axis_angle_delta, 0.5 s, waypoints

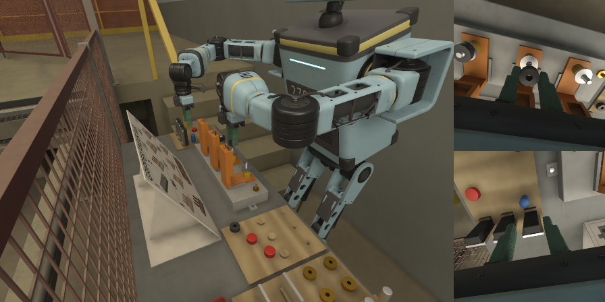R 470 -324 115, -1 0 -100, -1 100 0, 42. L 377 -52 126, -1 0 -100, 0 100 0, 28. Base. Camera 683 643 546, -32 -79 -52, -92 40 -4

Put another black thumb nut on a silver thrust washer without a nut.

right position: 0.0 0.0 0.0
left position: -0.1 -0.1 -0.6; gripper: 0.0
base: 0.0 0.0 0.0
